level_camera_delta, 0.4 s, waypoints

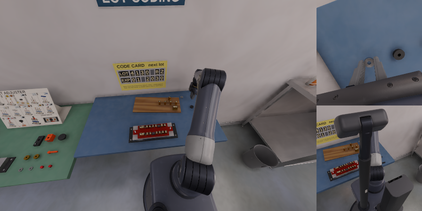R 295 662 646, -1 100 0, 11 0 -99, 23. Base. Head -6 50. Camera 713, 0 77 64, 100 0 0

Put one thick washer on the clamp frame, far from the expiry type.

R470470458500500500477 B500500500
